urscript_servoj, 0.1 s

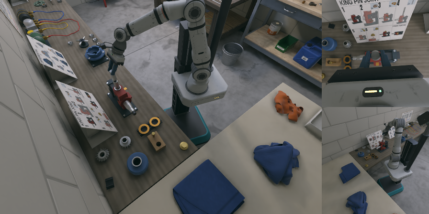R joints 107 9 107 30 41 -56, -29 -544 347, 19 -51 -84, -94 -34 0, 29. Torso joints 503. Base. Camera 749 -462 1059, -53 14 -84, 29 96 -2
servoj([1.8651, 0.1568, 1.8664, 0.5231, 0.7110, -0.9717])
rq_move(187)
set_torso([0.503])
set_base([0.000, 0.000, 0.0000])

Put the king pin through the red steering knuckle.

servoj([1.8647, 0.1786, 1.9131, 0.5693, 0.6517, -1.0304])
rq_move(213)
set_base([0.000, 0.000, 0.0003])
